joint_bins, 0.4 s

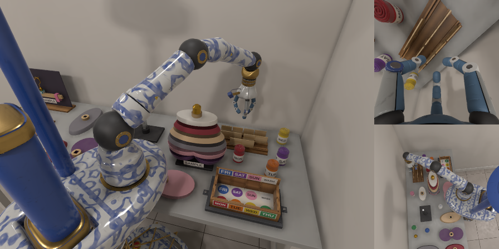R joints 8 59 -7 55 6 67 -48, 662 -122 155, -1 0 -100, 83 55 -1, 36, tips 0 -33 147, 20 11 147, -20 12 147. Torso joints 578. Base. Camera -186 -475 740, 62 51 -60, 63 -78 -2

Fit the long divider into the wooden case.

127 152 124 114 133 118 156 31 128 132 127 124 126 126 131 126 126 128 128 128 128
